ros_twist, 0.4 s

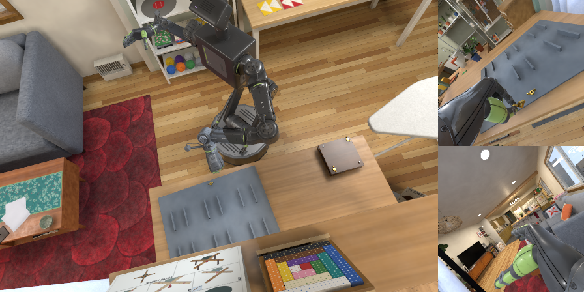R 316 -398 1211, 79 61 -8, 60 -73 32, 96, tips 15 -12 123, 21 106 124, 4 106 125, -13 107 122, -28 104 102. L 481 341 940, 1 0 -100, -46 -89 -1, 0, tips 15 -40 124, 16 -53 125, 6 -45 63, -10 -43 55, -22 -42 51. Base. Camera 644 789 2226, -19 -37 -91, -71 69 -14

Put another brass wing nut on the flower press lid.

right_twist: {linear: {x: 0.000, y: -0.004, z: -0.001}, angular: {x: 0.00, y: 0.00, z: 0.00}}
right_gripper: {position: 0.096}
right_thumb: {thumb_x: 0.000, thumb_y: 0.000, thumb_z: 0.000}
right_index: {index_x: 0.000, index_y: 0.000, index_z: 0.000}
right_middle: {middle_x: 0.000, middle_y: 0.000, middle_z: 0.000}
right_ring: {ring_x: 0.000, ring_y: 0.000, ring_z: 0.000}
right_little: {little_x: 0.000, little_y: 0.000, little_z: 0.000}
left_twist: {linear: {x: -0.001, y: -0.004, z: 0.000}, angular: {x: 0.00, y: 0.00, z: 0.00}}
left_gripper: {position: 0.000}
left_thumb: {thumb_x: 0.000, thumb_y: 0.000, thumb_z: 0.000}
left_index: {index_x: 0.000, index_y: 0.000, index_z: 0.000}
left_middle: {middle_x: 0.000, middle_y: 0.000, middle_z: 0.000}
left_ring: {ring_x: 0.000, ring_y: 0.000, ring_z: 0.000}
left_little: {little_x: 0.000, little_y: 0.000, little_z: 0.000}
cmd_vel: {linear: {x: -0.001, y: 0.056}, angular: {z: 0.175}}
